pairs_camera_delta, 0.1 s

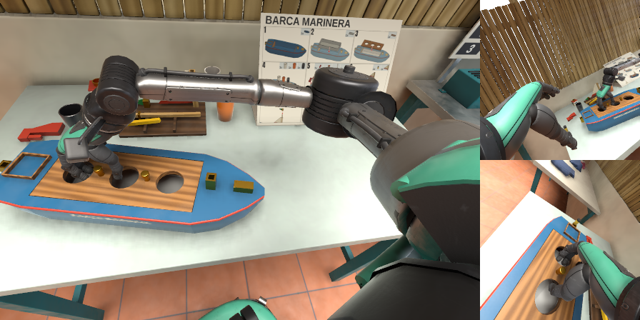R -279 27 446, -4 65 76, -100 -8 1, 49, tips 15 15 124, 24 79 125, 6 78 125, -10 41 61, -22 40 55. L -516 80 40, 28 5 96, -8 100 -2, 96, tips 15 12 123, 21 -106 124, 4 -106 125, -13 -107 122, -28 -104 102. Base. Head -32 43. Camera 464, 8 -63 -77

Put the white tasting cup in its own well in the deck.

R: position x=+0 y=+0 z=+0 grip=-1 thumb thumb_x=+0 thumb_y=+1 thumb_z=+0 index index_x=+0 index_y=-1 index_z=+0 middle middle_x=+0 middle_y=+0 middle_z=+0 ring ring_x=+0 ring_y=+0 ring_z=+3 little little_x=+0 little_y=+0 little_z=+2 | L: position x=+0 y=+0 z=+0 thumb thumb_x=+0 thumb_y=+0 thumb_z=+0 index index_x=+0 index_y=+0 index_z=+0 middle middle_x=+0 middle_y=+0 middle_z=+0 ring ring_x=+0 ring_y=+0 ring_z=+0 little little_x=+0 little_y=+0 little_z=+0 | base forward=+0 left=+0 turn_left=+0.0 | head pan=+0.1 tilt=+0.0
